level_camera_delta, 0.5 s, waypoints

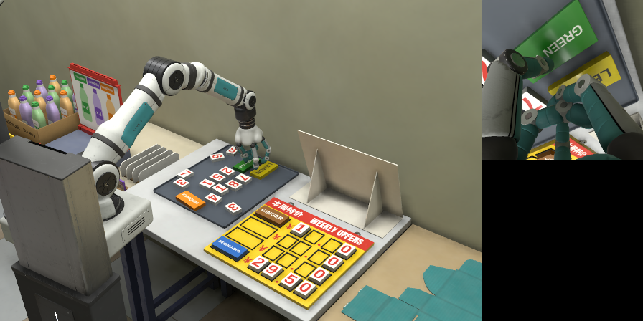R 2 1129 1844, 10 100 0, 77 -7 -63, 55, tips 0 -30 147, -14 4 118, 23 31 146, -22 31 147, 20 7 91. Base. Camera 1173, -2 52 85, 100 4 0

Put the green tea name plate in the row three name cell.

R464502511500502511502t500498500i497502496m500500500r500500500l500499502 B500499500
